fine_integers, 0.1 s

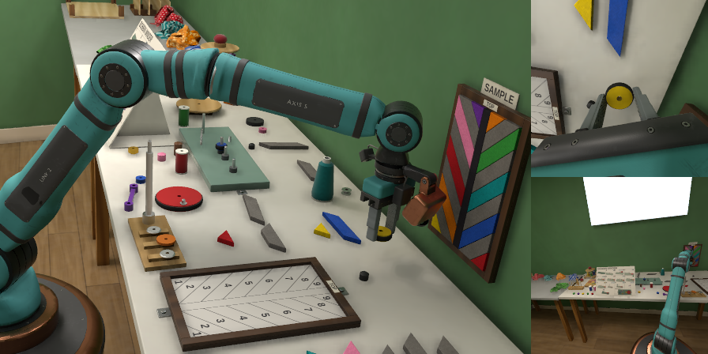R 637 -665 66, 0 0 -100, 100 8 0, 47. Base. Camera -290 -1435 690, 57 71 -41, 80 -59 8
63683,-66519,6638,-21347,-23043,40,4684,0,0,0

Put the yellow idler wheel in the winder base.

63316,-59449,10036,-21321,-23040,43,3690,7,-5,-2
